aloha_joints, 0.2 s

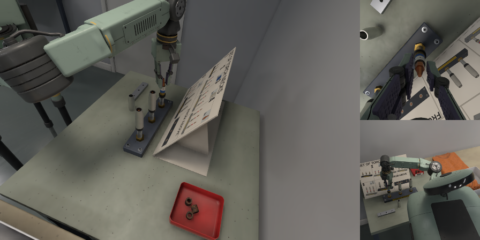R joints 17 112 -77 98 -66 99 122, 612 290 152, 0 1 -100, 60 80 0, 21. Torso joints 618. Base. Camera 899 -192 526, -26 65 -71, 86 49 14
[0.288, 1.955, -1.347, 1.706, -1.155, 1.719, 2.133, 0.17, 0.618, 0.000, 0.000, 0.000]

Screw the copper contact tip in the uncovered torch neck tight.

[0.273, 1.901, -1.305, 1.703, -1.198, 1.771, 1.661, 0.17, 0.618, 0.000, 0.000, 0.000]
